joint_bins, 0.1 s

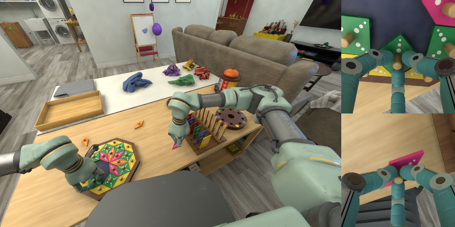R joints 86 34 -94 116 -129 104 0, 429 -123 81, 0 0 -100, -64 -77 0, 7, tips 0 -10 147, 10 6 147, -12 7 147. L joints 86 60 -108 134 -134 92 -35, 343 267 36, 0 1 -100, 10 -99 -1, 16, tips 0 15 147, 14 -8 147, -15 -8 146. Torso joints 265. Base. Head -12 43. Camera 107 -16 586, 71 -15 -68, -21 -98 0

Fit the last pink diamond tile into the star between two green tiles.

128 126 128 127 128 128 129 0 128 128 128 128 128 128 128 128 128 129 128 129 128 129 129 127 29 128 128 128 128 128 128 128 128 128 128 128 128 128 128 128
